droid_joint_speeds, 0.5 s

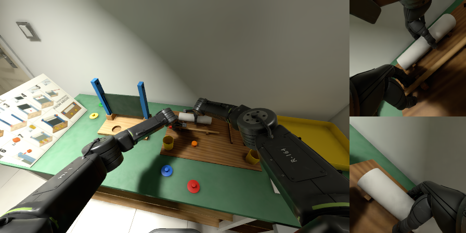R joints 79 9 -118 40 68 -39 66, 712 -133 36, 0 0 -100, 98 -18 0, 70, tips 12 -3 105, 18 78 107, 3 81 105, -11 82 102, -23 81 89. L joints 58 7 -73 55 31 -53 46, 649 0 23, 0 0 -100, -98 18 0, 29, tips 12 -19 104, 20 -61 105, 5 -61 105, -8 -34 56, -18 -33 50. Torso joints 714. Base. Head 0 45. Camera 137 0 627, 71 0 -71, 0 -100 0

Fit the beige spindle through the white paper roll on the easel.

[0.00, 0.00, 0.00, 0.01, -0.01, 0.00, 0.01, 0.21, 0.000, 0.007, 0.000, 0.000, 0.000, 0.000, 0.000, -0.010, 0.000, 0.000, -0.008, 0.000, 0.001, -0.011, 0.005, 0.00, 0.00, 0.00, 0.00, 0.00, 0.00, 0.00, 0.75, 0.000, -0.011, 0.000, 0.000, 0.008, -0.002, 0.000, 0.011, 0.000, 0.000, 0.000, 0.000, 0.000, 0.000, 0.000, 0.000, 0.000, 0.000, 0.000, 0.00, 0.00]
